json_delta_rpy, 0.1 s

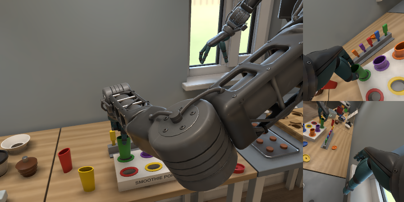R 354 -379 293, 0 0 -100, 91 42 0, 96, tips 15 -12 123, 21 106 124, 4 106 125, -13 107 122. L 549 170 131, 0 2 -100, -64 77 1, 14, tips 15 -25 124, 15 -63 126, 6 -45 63, -11 -43 56. Base. Camera 150 740 568, 41 -82 -40, -90 -43 -4

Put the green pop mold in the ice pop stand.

{"left": {"position": {"x": 0.5, "y": -0.4, "z": -9.9}, "grip": 0.00}}
